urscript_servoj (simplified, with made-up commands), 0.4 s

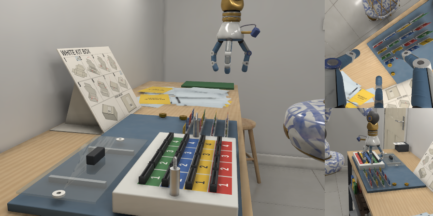R joints 24 18 -18 111 7 53 -73, 376 -256 209, -1 1 -100, 89 46 0, 89, tips 0 -57 147, 43 25 147, -43 25 147. Torso joints 521. Base. Camera 360 818 298, 21 -95 -21, -97 -22 2
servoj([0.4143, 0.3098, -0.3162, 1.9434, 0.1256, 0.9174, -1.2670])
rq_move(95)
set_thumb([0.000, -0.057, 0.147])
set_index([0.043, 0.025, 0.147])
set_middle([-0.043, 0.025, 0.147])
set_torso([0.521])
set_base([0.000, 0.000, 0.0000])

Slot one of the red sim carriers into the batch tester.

servoj([0.4084, 0.4905, -0.3347, 2.0336, 0.2783, 0.6618, -0.9515])
rq_move(151)
set_thumb([0.000, -0.044, 0.147])
set_index([0.027, 0.016, 0.147])
set_middle([-0.027, 0.016, 0.147])
set_base([0.000, 0.000, 0.0001])
